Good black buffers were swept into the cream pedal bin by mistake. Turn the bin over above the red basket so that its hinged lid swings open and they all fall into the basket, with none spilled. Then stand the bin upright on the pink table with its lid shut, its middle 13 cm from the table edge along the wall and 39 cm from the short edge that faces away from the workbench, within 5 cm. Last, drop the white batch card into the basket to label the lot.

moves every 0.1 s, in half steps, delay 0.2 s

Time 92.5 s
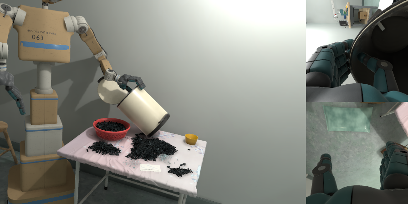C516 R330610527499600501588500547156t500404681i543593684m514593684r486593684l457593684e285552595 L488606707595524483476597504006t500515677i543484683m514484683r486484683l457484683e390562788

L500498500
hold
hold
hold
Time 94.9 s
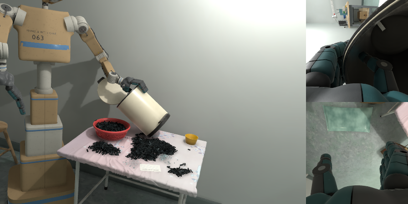C516 R330610527499600501588500547156t500404681i543593684m514593684r486593684l457593684e285552595 L494611706595525483476597504001t500518680i543491683m514490683r486491683l457491683e393564785

Lt500479490i500507497m500507497r500507497l500507497
hold
hold
hold
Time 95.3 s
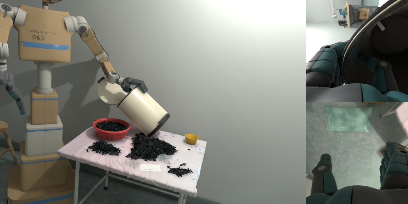C516 R331610527499600501588500547156t500404681i543593684m514593684r486593684l457593684e285552595 L494611706595525483476597504000t500516679i543492682m514491682r486492682l457492682e393564785

hold
hold
hold
hold
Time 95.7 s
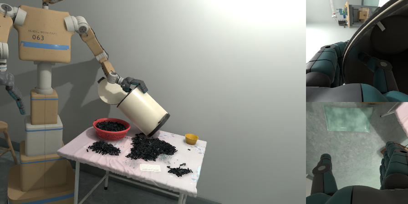C516 R330610527499600501588500547156t500404681i543593684m514593684r486593684l457593684e285552595 L494611706595525483475597504000t500516679i543492682m514492682r486492682l457492682e393564785

hold
hold
hold
hold
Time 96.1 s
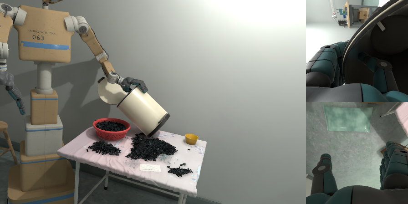C516 R330610527499600501588500547156t500404681i543593684m514593684r486593684l457593684e285552595 L494611706595525483476597504000t500516679i543492682m514492682r486492682l457492682e393564785

hold
hold
hold
hold
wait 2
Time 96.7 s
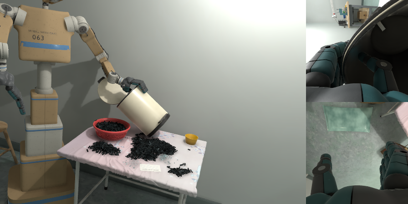C516 R330610527499600501588500547156t500404681i543593684m514593684r486593684l457593684e285552595 L494611706595525483476597504000t500516679i543492682m514492682r486492682l457492682e393564785

hold
hold
hold
hold
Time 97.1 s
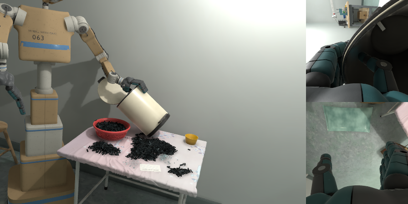C516 R330610527499600501588500547156t500404681i543593684m514593684r486593684l457593684e285552595 L494611706595525483476597504000t500516679i543492682m514492682r486492682l457492682e393564785

hold
Lr500508496
hold
hold
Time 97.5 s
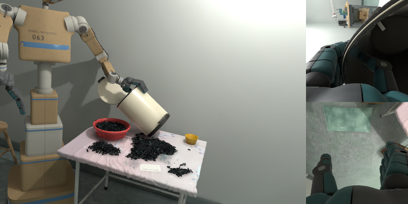C516 R330610527499600501588500547156t500404681i543593684m514593684r486593684l457593684e285552595 L494611706595525483476597504000t500516679i543492682m514492682r486492682l457492682e393564785

hold
hold
hold
hold
hold
